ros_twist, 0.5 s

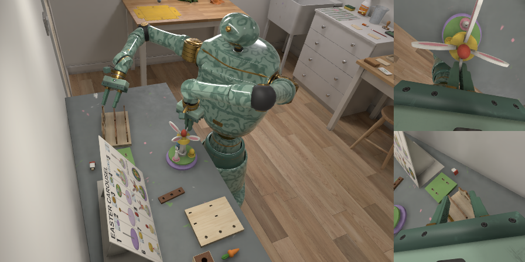R 505 -391 188, 72 26 -65, 33 -94 -1, 43. L 379 -26 179, -3 -1 -100, 2 -100 1, 4. Base. Camera 1162 489 1023, -63 -38 -68, -59 80 10

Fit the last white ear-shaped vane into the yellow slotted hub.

right_twist: {linear: {x: 0.000, y: 0.000, z: 0.000}, angular: {x: 0.00, y: 0.00, z: 0.00}}
right_gripper: {position: 0.043}
left_twist: {linear: {x: 0.000, y: 0.000, z: -0.028}, angular: {x: 0.00, y: 0.00, z: 0.00}}
left_gripper: {position: 0.000}
cmd_vel: {linear: {x: 0.000, y: 0.000}, angular: {z: 0.000}}
